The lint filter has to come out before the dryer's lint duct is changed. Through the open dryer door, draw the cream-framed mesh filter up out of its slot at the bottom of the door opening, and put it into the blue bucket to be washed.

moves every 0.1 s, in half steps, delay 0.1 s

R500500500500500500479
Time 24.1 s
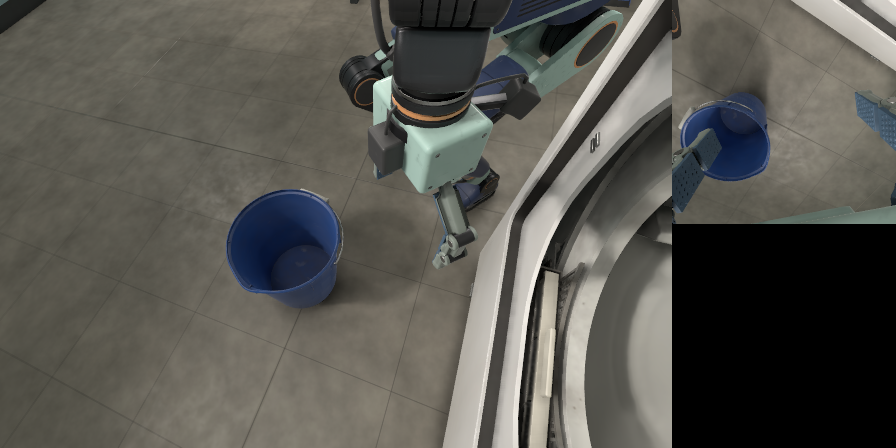C560 R515594307500600501540501408138e529461366

R509504496497494499500
R527512492495486498460
R542520488490478497460
R550524485488472496460
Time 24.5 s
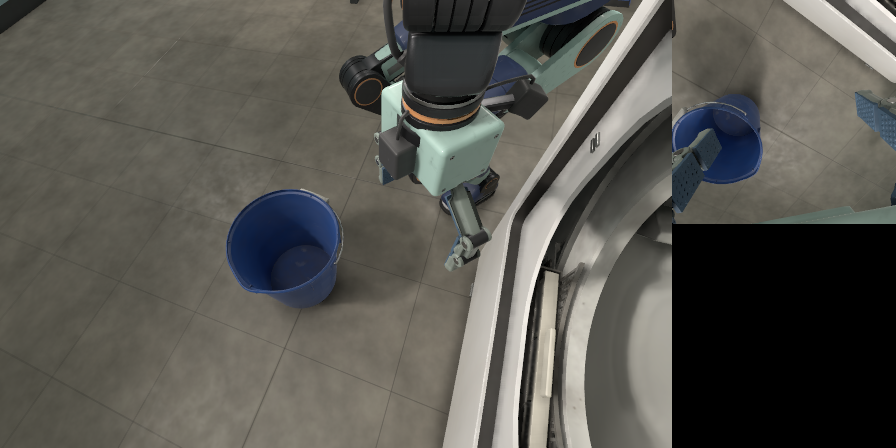C560 R520597305501600497549497413138e530461366

R555526483488470496500
R558528479487468494460
R559528481489468494460
R557526480489470494460
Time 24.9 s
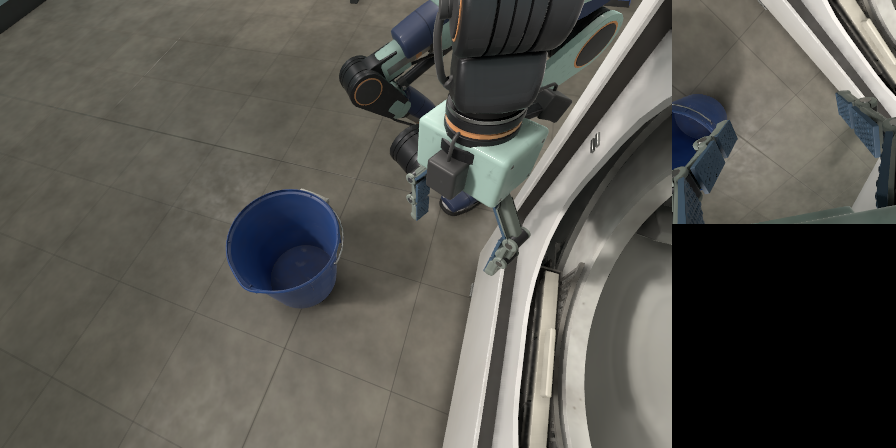C560 R532603302507599489568487427095e529464364

R559528481488468492460
R557528482488468492460
R561530480488470492469
R570534477489470489500
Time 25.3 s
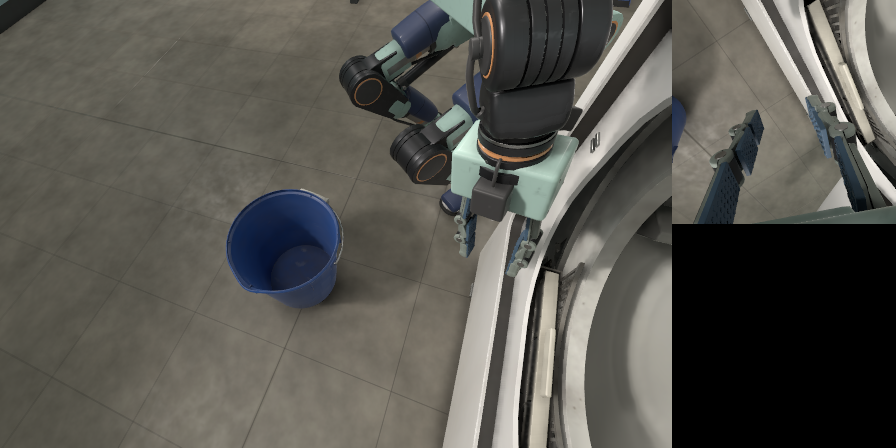C560 R546609297516597483582478447037e525469359

R572536476490472491500
R570534475493478492500
R562528478495484493500
R547524484496488495500
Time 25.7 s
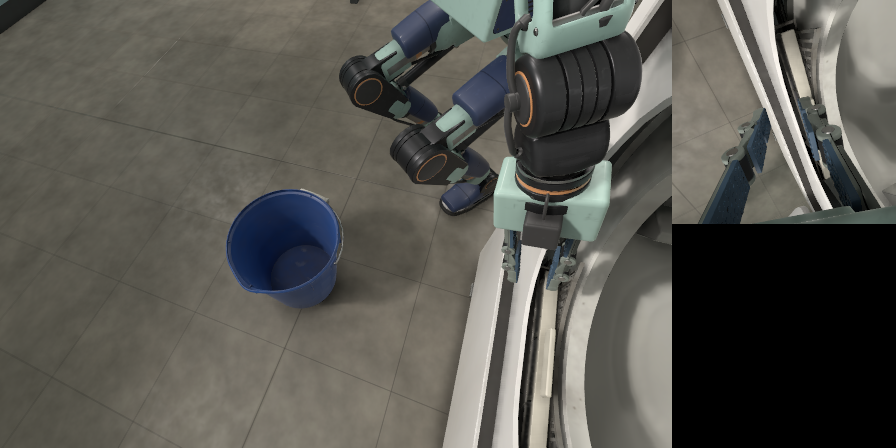C560 R560616292524595482588470463035e525478353

R529514491
R511506496
hold
R498500501500500500500
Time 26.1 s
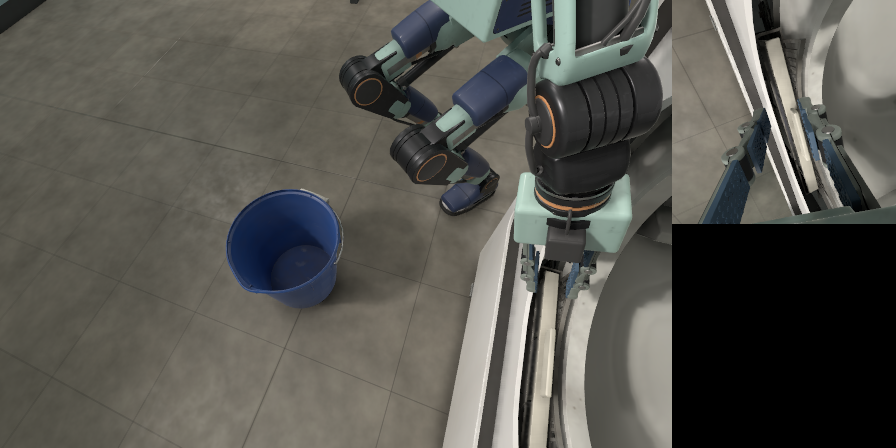C560 R564618291526595482589469466035e526480351

R500500500500500500493
R502510493494502502500
R505526479487504505486
R511538468480508508500
R512546459476510509500
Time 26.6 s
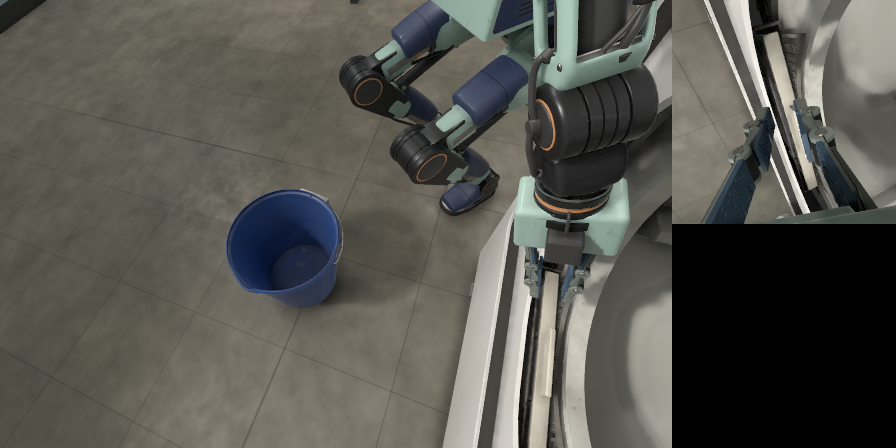C560 R565622288523594475589469466021e532482348

R513548461476508509500
R510548466480506508500
R509542473485506506500
R506536483493504503479
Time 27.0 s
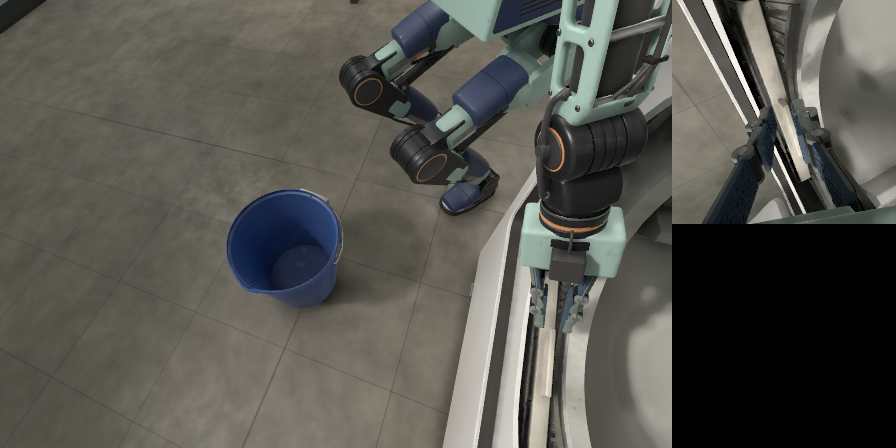C560 R567632280516590460589469466021e545489341

R503522492
R499510498
R496502501
hold
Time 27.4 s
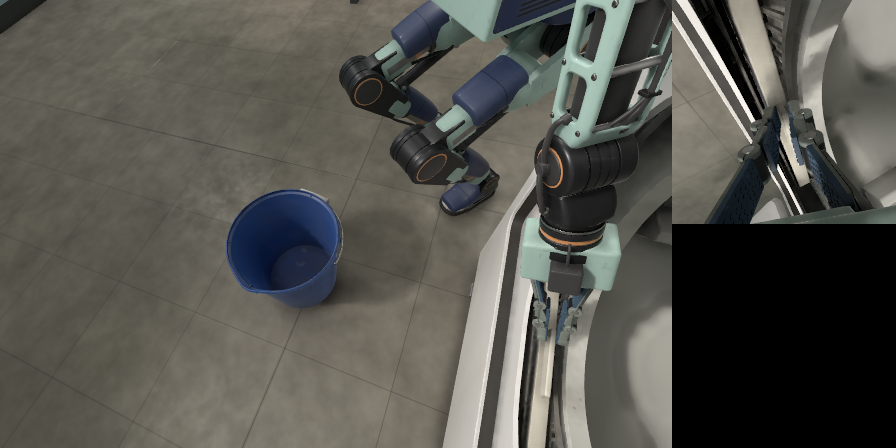C560 R568636279515589458589469465010e547492340

hold
hold
R495484504
R488464507
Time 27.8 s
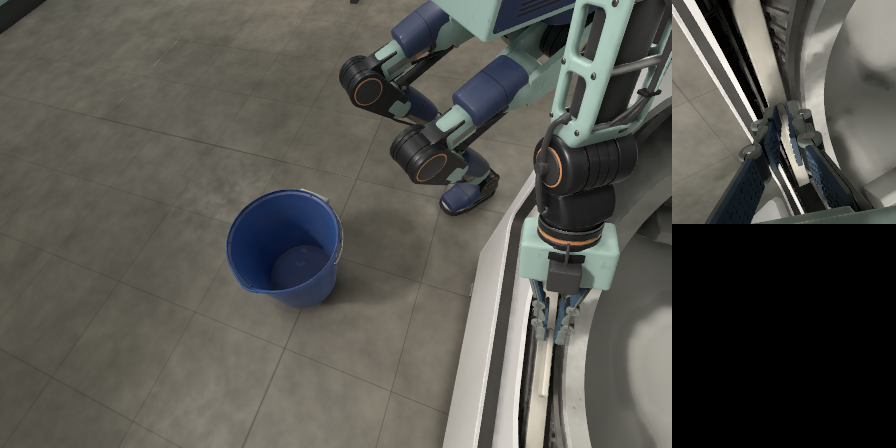C560 R567636279514590458589470466010e547491341

R483440505
R480430508
R476418509
R474410510
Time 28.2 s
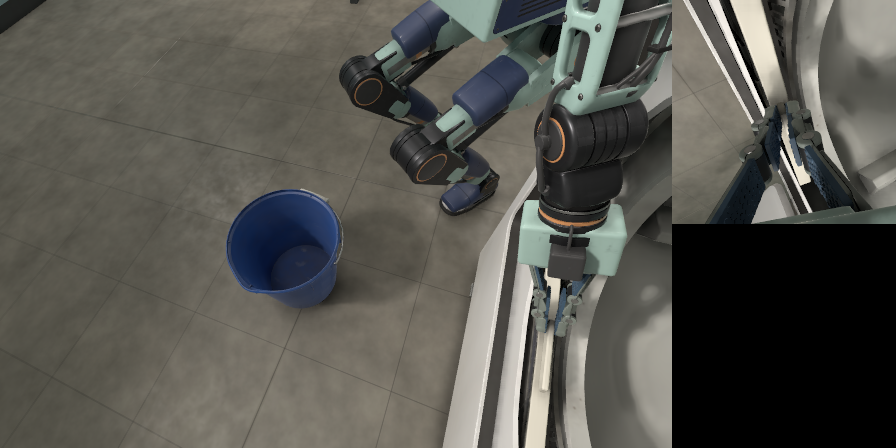C560 R563623281514590458589470466008e542479348

R469406510
R468406512499500496500
R466408513498500494500
R463406515497500493500
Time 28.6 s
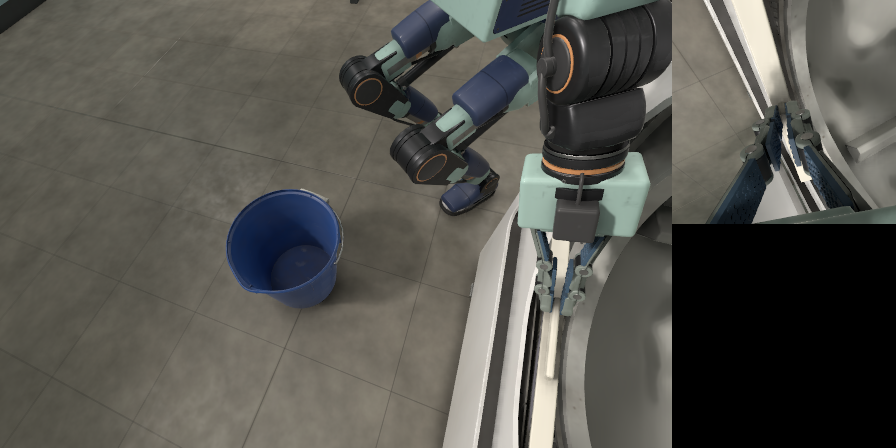C560 R557603283516589457588468466007e532465361

R457410517497500493500
R448420520
R431436527500500500500
R415456535502498506500
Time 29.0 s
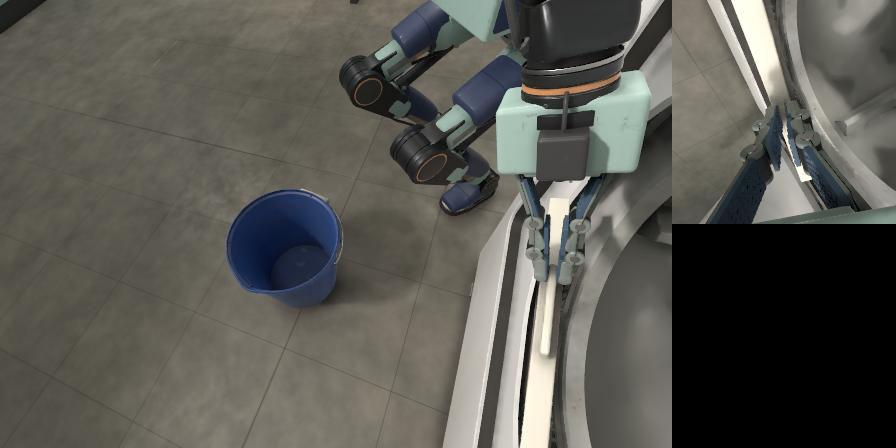C560 R547584287519588456587464466007e520457378

R420482538511490511500
R428500535517482515500e469504519
R439512530522476517500
R446514527522474517500
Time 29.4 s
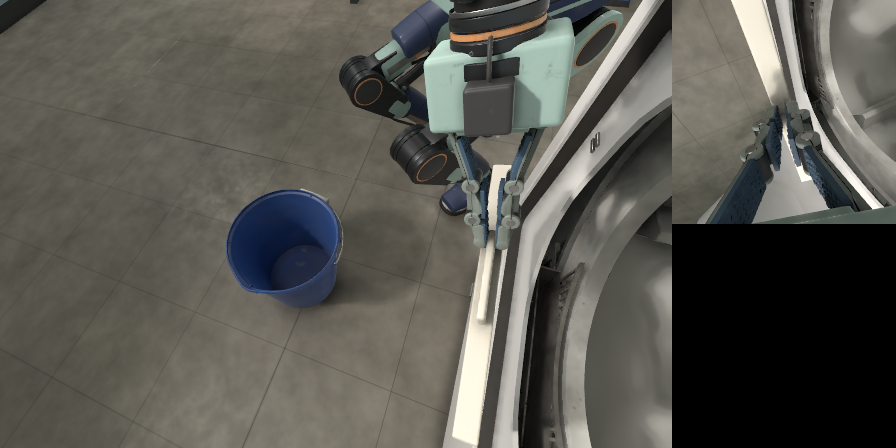C560 R530581295515593466593475472007e513457383

R452514525522474517500
R452514525522474517500
R453514527524474517500
R454514526523474515500
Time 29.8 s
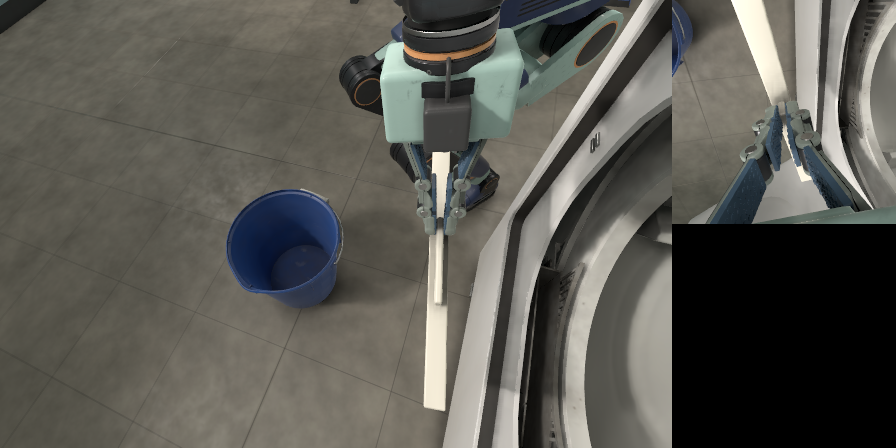C560 R519584301508599485599490488007e511460379

R452514525522474517500
R454516525522474517500
R454516526524474517500
R453516527525476514500
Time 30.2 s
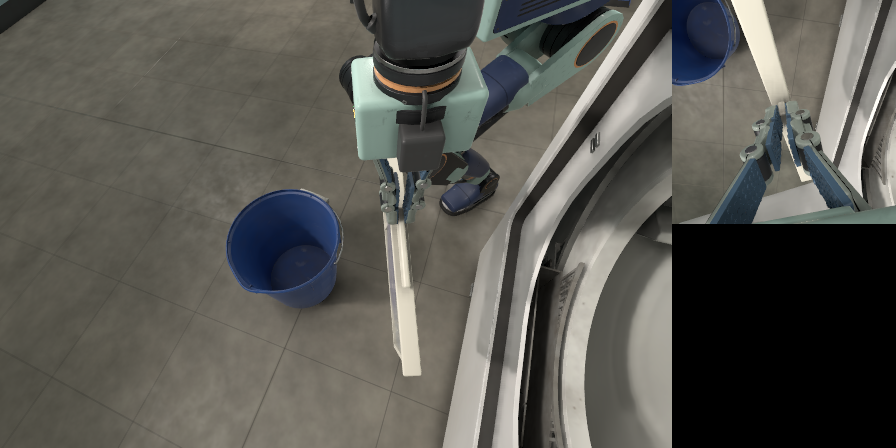C560 R509588307497600504600503508007e510465373

R454516525525476514500
R454518525526476516500
R453520527526476516500
R453520527526476516500
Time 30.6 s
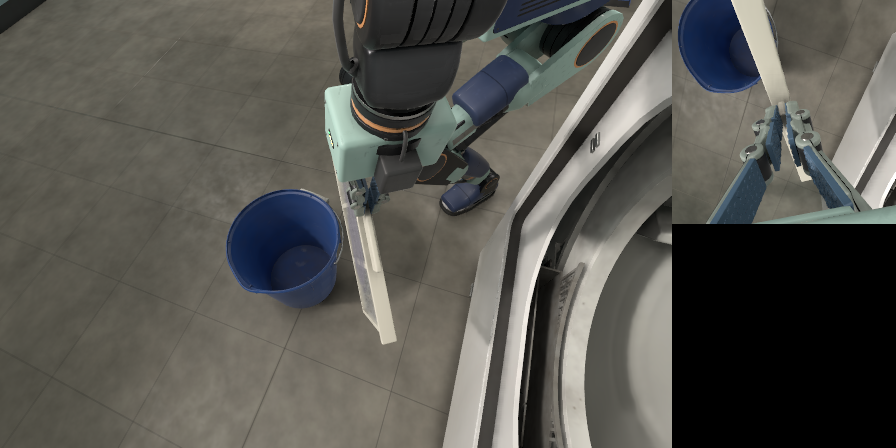C560 R499592312484596521596510527007e510471366

R452520525527476515500
R454520525529478514500
R454522525529478514500
R454522526527478515500
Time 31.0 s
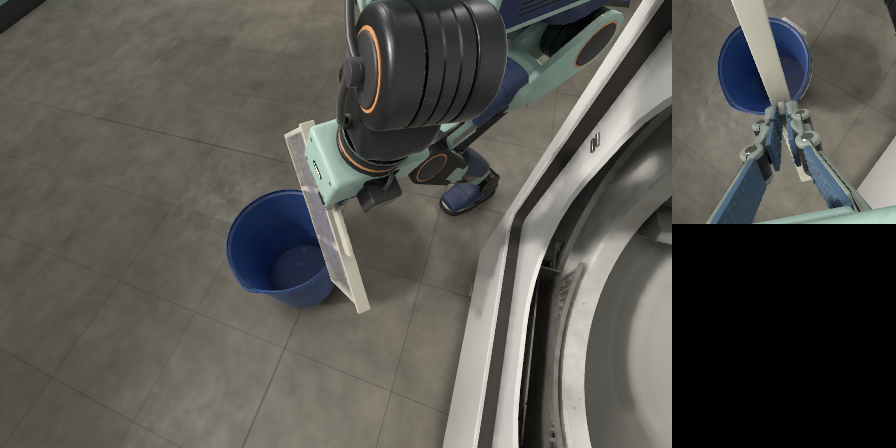C560 R488596318469588537588512546007e511479359

R453522527527478515500
R452522525529478514500
R452522525529480514500
R454522525529480514500
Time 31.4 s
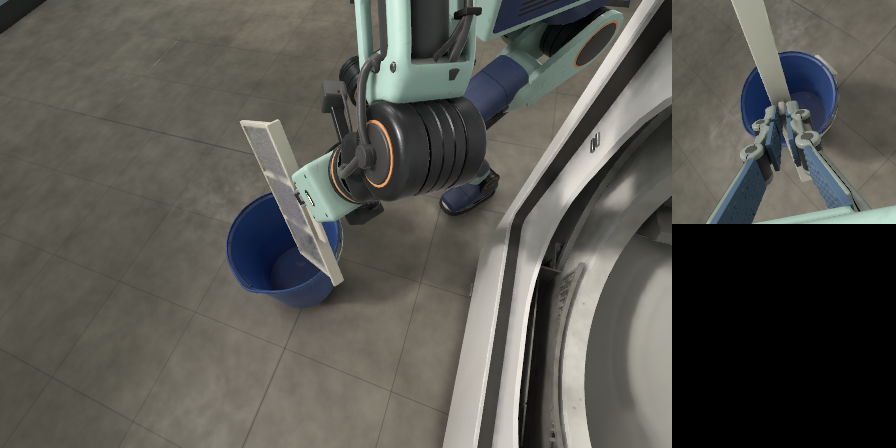C560 R478601324454574548578509562007e513488352

R457520523527480513500
R460518520524480512500
R466514518521484511500
R474512515516488509500
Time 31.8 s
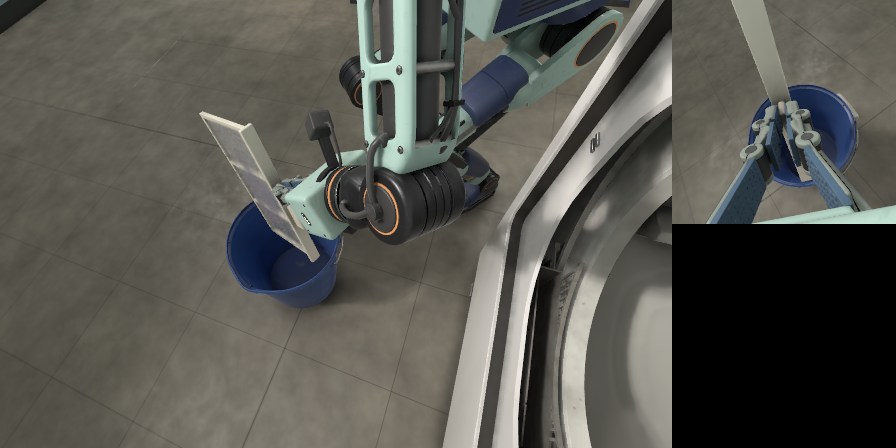C560 R468605328440560553567502574007e514496346

R486508508509494505500
R496502501503498501500
hold
hold
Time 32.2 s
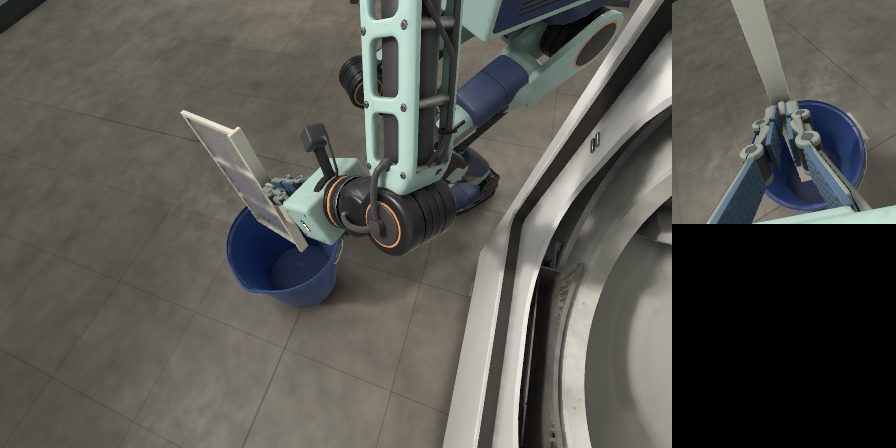C560 R466607330436555554564500577007e515498345

R503526501e492522497
R501554502
R501580502
R502590499
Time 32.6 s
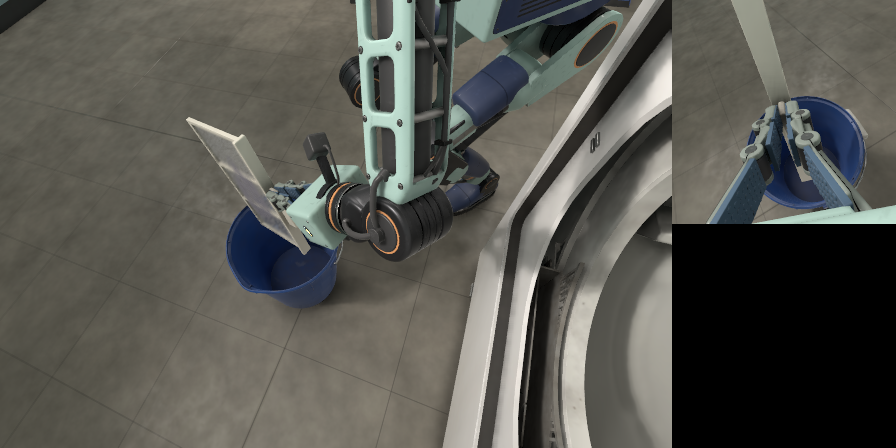C560 R466614330436555554565499576007e514507343

R501600502497498499500
R501604502
R503604501
R501602502
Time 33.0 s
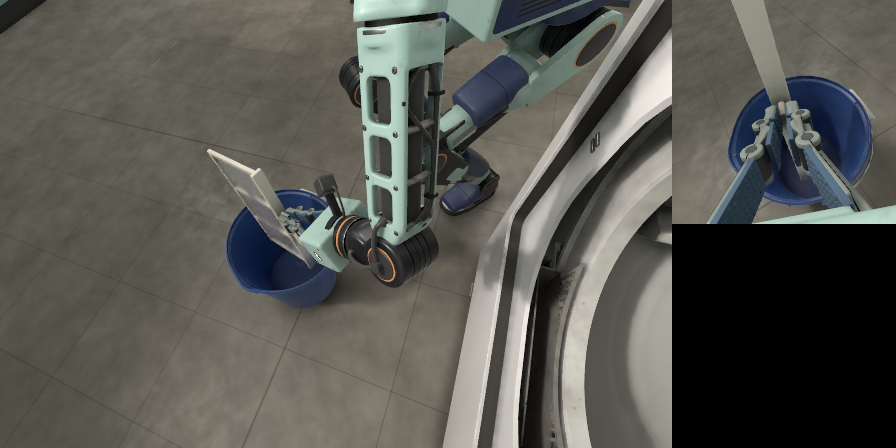C560 R466636330437555554565499576007e515526340

R499602503
R498602501
R498594501
R498586501
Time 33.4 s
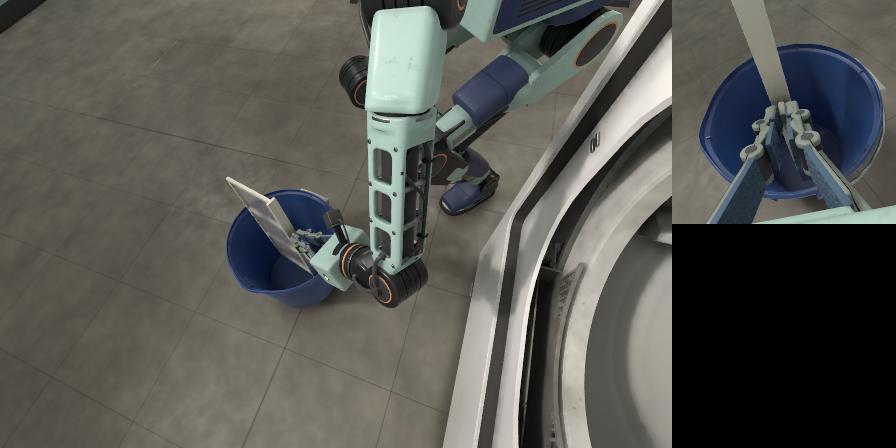C560 R466659331437555554565499576007e518549341

R500570500
R500556500
R499540498
R500530500
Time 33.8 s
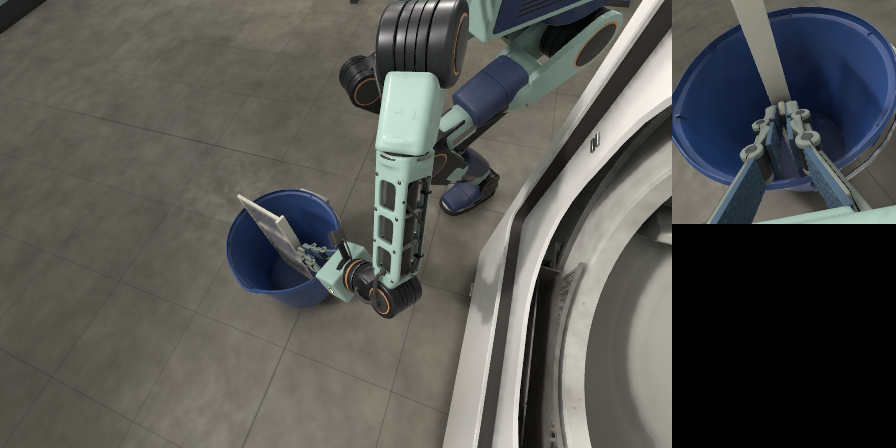C560 R466673331437556554564500576007e521565345

R500516500
R500504500500500500500
R499498498
hold
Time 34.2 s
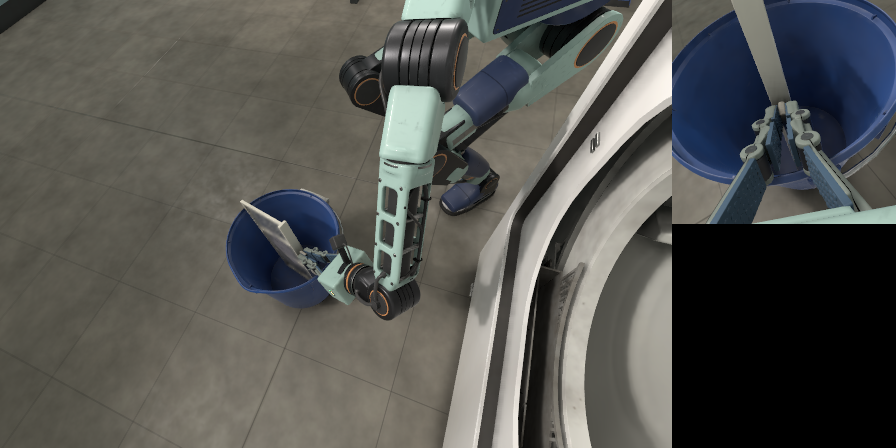C560 R466676331437556553564500577007e522567346

hold
R500500500500500500515
hold
hold
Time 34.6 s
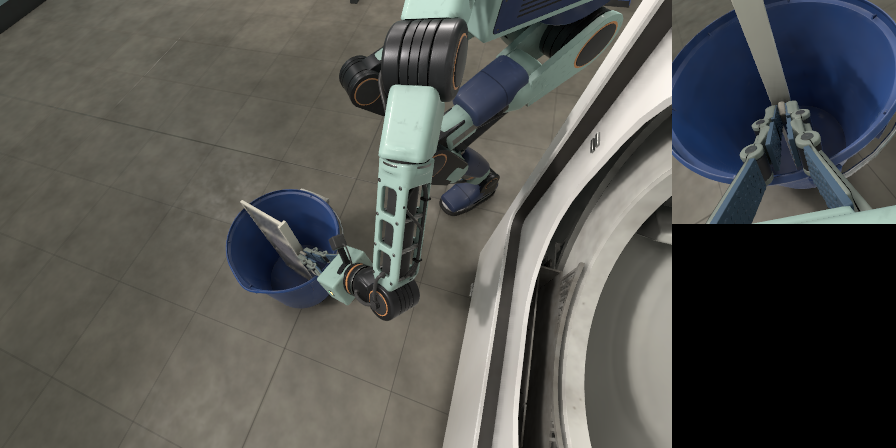C560 R466676331437556553564500577014e522567346

hold
R502498499500500500513
R510486492
R519470484500500500524
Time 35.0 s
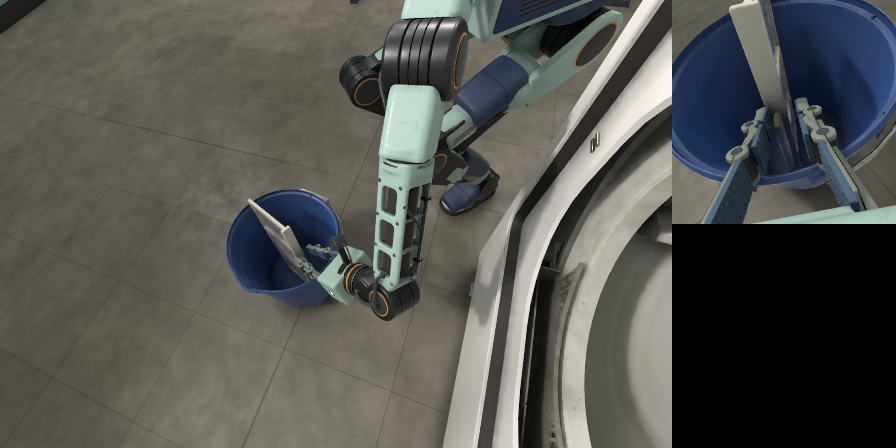C560 R467675331437556553564500577036e522566345

R527448476e496446478
R531430475500500500530
R527414476
R524408480502502499532
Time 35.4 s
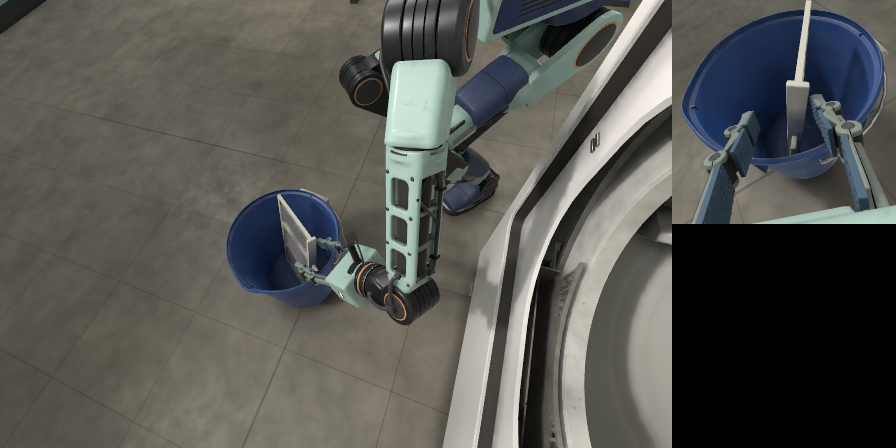C560 R472661325436556553564500577071e521550340

R523408482
R520418486502502499531
R515432488
R512448491
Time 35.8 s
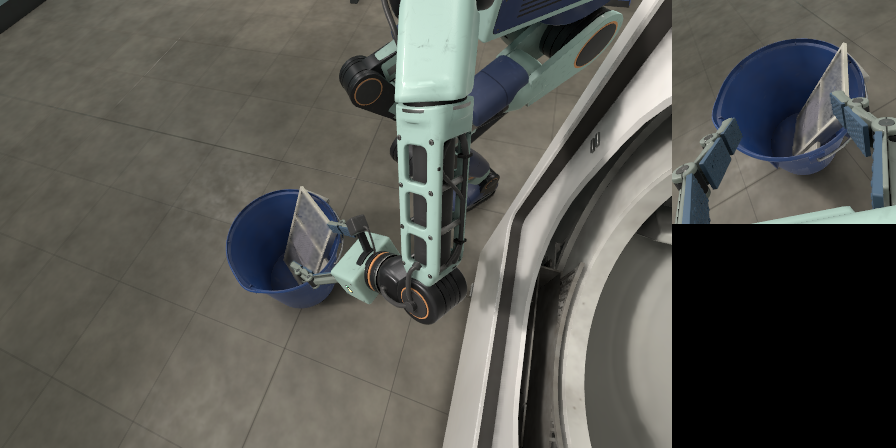C560 R477643322437556553564500577110e522533337

R507474495
hold
R500500500
hold
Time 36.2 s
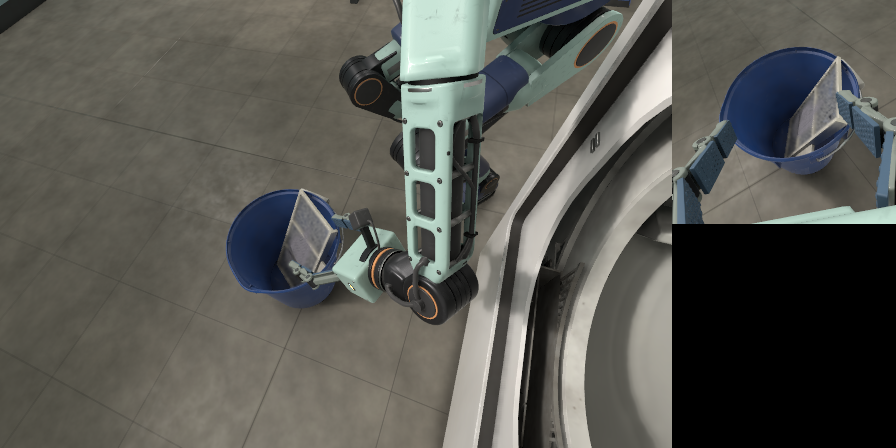C560 R478639321437556554564499576110e522530337

R500500500
hold
hold
hold
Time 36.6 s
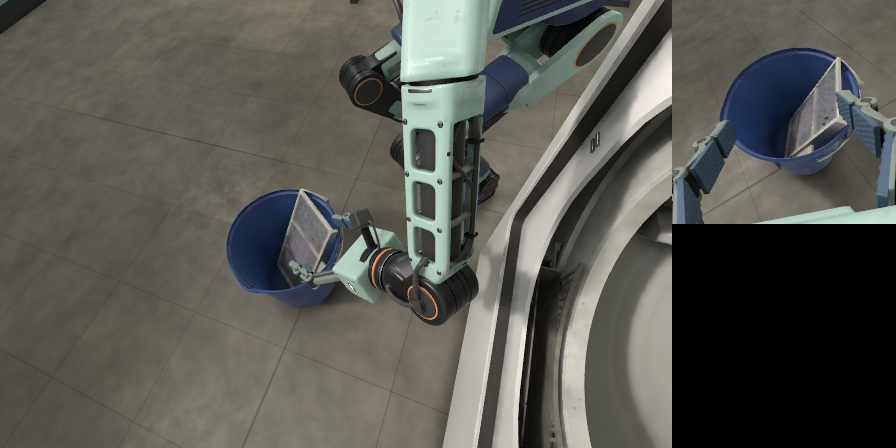C560 R478639321437556554564499576110e522530337

hold
hold
hold
hold
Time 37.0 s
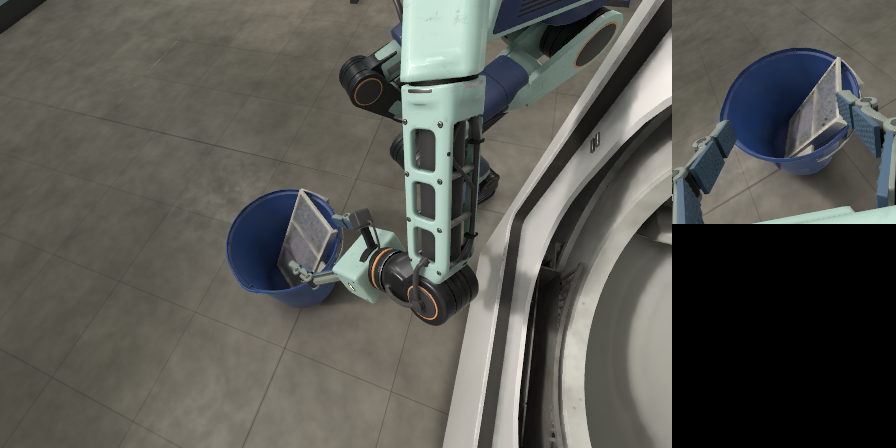C560 R478639321437556554564499576110e522530337

done
